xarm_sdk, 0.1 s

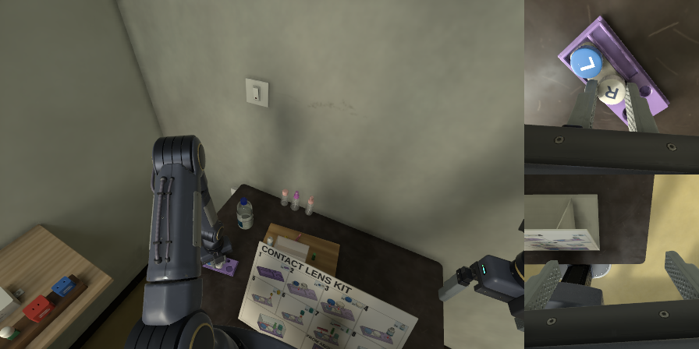R 337 -277 1120, 0 0 -100, 0 -100 0, 110. L 356 349 739, 0 0 -100, 78 -63 0, 29. Base. Camera 47 33 1589, 66 29 -69, 40 -91 0
right.set_servo_cartesian([337.3, -277.4, 1120.3, 180.0, 0.1, 0.0])
right.set_gripper_position(850)
left.set_servo_cartesian([355.8, 349.0, 739.2, -179.8, -0.1, 50.8])
left.set_gripper_position(221)
base.move(0.0, 0.0, 0.0)

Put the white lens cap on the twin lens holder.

right.set_servo_cartesian([337.5, -277.3, 1120.4, 180.0, 0.1, 0.0])
left.set_servo_cartesian([356.8, 349.0, 738.4, -179.8, 0.0, 50.8])
left.set_gripper_position(337)
base.move(0.2, -0.1, 0.0)
